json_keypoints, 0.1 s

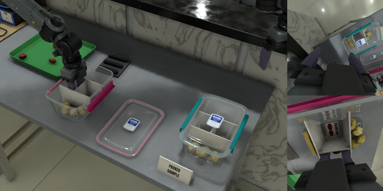R 87 -123 850, 0 0 -100, 66 -75 0, 38. L 446 458 1100, 0 0 -100, 0 -100 0, 94. Base. Camera 1132 -232 1778, -68 25 -69, 34 94 1
{"right": {"points": [86.5, -123.8, 969.7, 68.0, -101.8, 849.8, 106.1, -145.0, 849.8]}, "left": {"points": [445.7, 457.5, 1220.2, 445.7, 400.5, 1100.2, 445.7, 514.5, 1100.2]}, "base": [0.0, 0.0, 0.000]}

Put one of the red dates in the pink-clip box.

{"right": {"points": [85.6, -123.5, 977.7, 67.0, -101.5, 857.7, 105.1, -144.6, 857.8]}, "left": {"points": [445.6, 457.5, 1220.0, 445.6, 400.5, 1100.0, 445.6, 514.5, 1100.0]}, "base": [-0.1, 0.2, 0.000]}
